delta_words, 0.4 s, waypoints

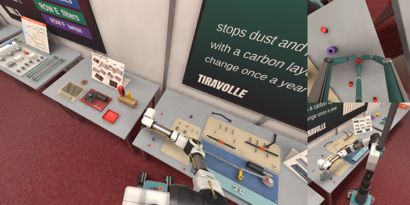R -26 1177 483, 0 100 0, -13 0 99, 27, tips 0 -20 200, 17 10 200, -17 10 200. Base. Camera 1179, 0 83 55, 100 0 0

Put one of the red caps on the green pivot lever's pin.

R down 1 close 12t500506500i495497500m505497500 B500500500
